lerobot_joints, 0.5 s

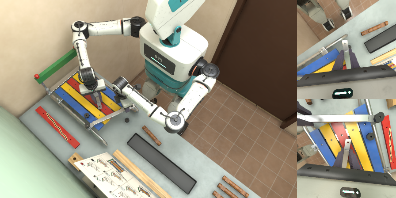R joints 94 42 -91 103 94 -90 1, 459 -180 139, 0 2 -100, 86 -51 -1, 22. L joints 87 9 -82 97 89 -99 -114, 386 -23 142, -3 1 -100, 37 93 0, 22. Torso joints 331. Base. Camera 714 417 1255, -36 -30 -88, -66 75 2
{"right_j1.pos": 94.3, "right_j2.pos": 42.3, "right_j3.pos": -91.4, "right_j4.pos": 102.7, "right_j5.pos": 93.8, "right_j6.pos": -89.8, "right_j7.pos": 1.3, "right_grip.pos": 17, "left_j1.pos": 86.5, "left_j2.pos": 8.9, "left_j3.pos": -81.7, "left_j4.pos": 96.5, "left_j5.pos": 89.1, "left_j6.pos": -98.9, "left_j7.pos": -114.0, "left_grip.pos": 17, "t1.pos": 330.5, "forward.pos": 0.0, "left.pos": 0.0, "turn_left.pos": 0.0}

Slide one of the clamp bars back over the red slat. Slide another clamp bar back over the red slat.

{"right_j1.pos": 94.2, "right_j2.pos": 42.6, "right_j3.pos": -92.2, "right_j4.pos": 87.2, "right_j5.pos": 93.1, "right_j6.pos": -89.6, "right_j7.pos": 6.6, "right_grip.pos": 10, "left_j1.pos": 87.7, "left_j2.pos": -4.2, "left_j3.pos": -81.1, "left_j4.pos": 83.2, "left_j5.pos": 91.7, "left_j6.pos": -99.0, "left_j7.pos": -94.9, "left_grip.pos": 10, "t1.pos": 333.2, "forward.pos": 0.0, "left.pos": 0.0, "turn_left.pos": 0.0}
